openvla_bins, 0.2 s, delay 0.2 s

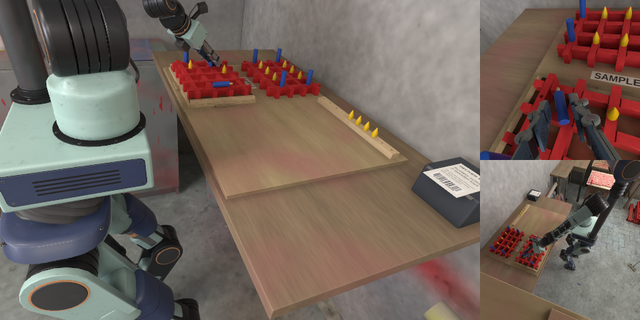R -95 -345 1016, 39 22 89, 79 41 -45, 30. Base. Camera 1273, 10 -80 -59

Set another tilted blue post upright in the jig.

128 128 128 129 127 129 0 128 128 128
